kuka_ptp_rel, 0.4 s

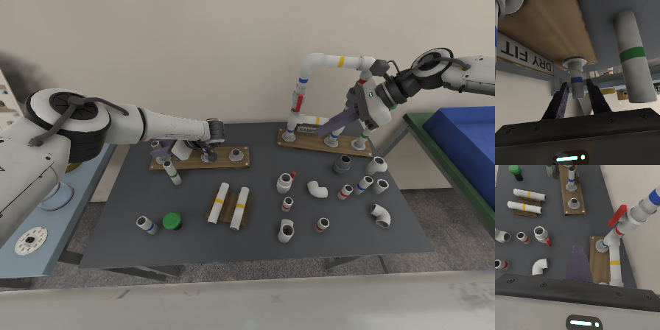R joints 103 56 -121 82 -43 53 -71, 548 -246 171, 16 58 -80, 97 -26 1, 0. L joints 82 4 -130 58 -118 95 -40, 583 294 73, 23 84 -49, -97 26 -1, 42. Torso joints 362. Base. Head -2 54. Camera 143 -3 571, 58 -2 -81, -4 -100 0

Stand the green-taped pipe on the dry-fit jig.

R: GRIP(0.2)
L: PTP_REL {A1 2.17, A2 -0.10, A3 0.88, A4 2.62, A5 0.98, A6 2.19, A7 0.33}
